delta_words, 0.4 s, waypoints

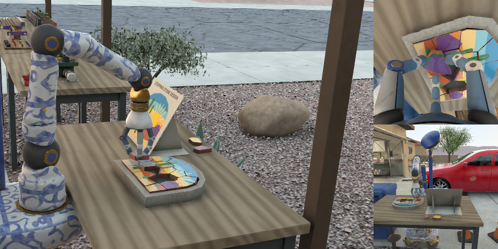R -127 626 1659, 0 100 0, 94 0 -34, 43, tips 0 -30 146, 25 15 146, -26 15 146. Base. Camera 709, 2 30 95, 100 -6 0

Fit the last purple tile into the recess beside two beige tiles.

R right 21 near 18 cw 18 close 15t500517494i480488491m520486490 B500500500
